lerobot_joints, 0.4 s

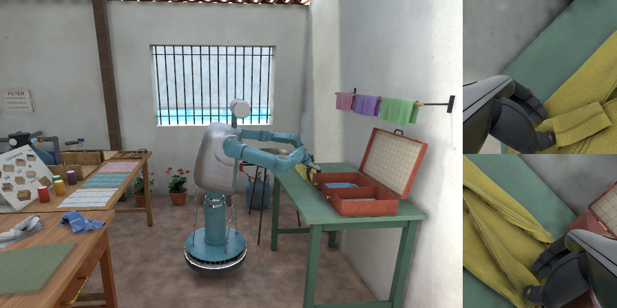R joints 92 33 -79 92 47 -73 60, 657 -141 23, 0 0 -100, 100 4 0, 25, tips 15 27 124, 21 67 125, 4 67 126. L joints 94 27 -78 75 49 -69 54, 712 159 30, 0 0 -100, -100 -4 0, 25, tips 15 -26 124, 21 -67 125, 4 -67 125. Torso joints 155. Base. Camera 44 -1812 682, 4 96 -27, 100 -4 0
{"right_j1.pos": 91.8, "right_j2.pos": 32.8, "right_j3.pos": -79.4, "right_j4.pos": 92.1, "right_j5.pos": 46.7, "right_j6.pos": -73.1, "right_j7.pos": 59.7, "right_grip.pos": 26, "right_thumb_x.pos": 15.2, "right_thumb_y.pos": 26.7, "right_thumb_z.pos": 124.2, "right_index_x.pos": 21.0, "right_index_y.pos": 67.0, "right_index_z.pos": 125.1, "right_middle_x.pos": 4.0, "right_middle_y.pos": 66.6, "right_middle_z.pos": 125.5, "left_j1.pos": 94.0, "left_j2.pos": 27.2, "left_j3.pos": -78.4, "left_j4.pos": 75.2, "left_j5.pos": 48.9, "left_j6.pos": -69.2, "left_j7.pos": 53.9, "left_grip.pos": 26, "left_thumb_x.pos": 15.1, "left_thumb_y.pos": -26.5, "left_thumb_z.pos": 124.4, "left_index_x.pos": 20.9, "left_index_y.pos": -67.1, "left_index_z.pos": 125.0, "left_middle_x.pos": 4.1, "left_middle_y.pos": -66.5, "left_middle_z.pos": 125.0, "t1.pos": 154.6, "forward.pos": 0.0, "left.pos": 0.0, "turn_left.pos": 0.0}

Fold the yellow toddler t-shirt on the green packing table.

{"right_j1.pos": 93.3, "right_j2.pos": 32.3, "right_j3.pos": -78.4, "right_j4.pos": 91.3, "right_j5.pos": 48.2, "right_j6.pos": -74.3, "right_j7.pos": 58.4, "right_grip.pos": 26, "right_thumb_x.pos": 15.0, "right_thumb_y.pos": 26.9, "right_thumb_z.pos": 124.1, "right_index_x.pos": 21.3, "right_index_y.pos": 66.5, "right_index_z.pos": 124.9, "right_middle_x.pos": 4.1, "right_middle_y.pos": 66.9, "right_middle_z.pos": 125.5, "left_j1.pos": 95.5, "left_j2.pos": 26.6, "left_j3.pos": -77.5, "left_j4.pos": 74.0, "left_j5.pos": 50.1, "left_j6.pos": -70.4, "left_j7.pos": 52.4, "left_grip.pos": 25, "left_thumb_x.pos": 15.3, "left_thumb_y.pos": -27.0, "left_thumb_z.pos": 124.7, "left_index_x.pos": 21.1, "left_index_y.pos": -66.7, "left_index_z.pos": 124.9, "left_middle_x.pos": 4.2, "left_middle_y.pos": -66.1, "left_middle_z.pos": 125.0, "t1.pos": 154.6, "forward.pos": 0.2, "left.pos": 0.0, "turn_left.pos": 0.0}
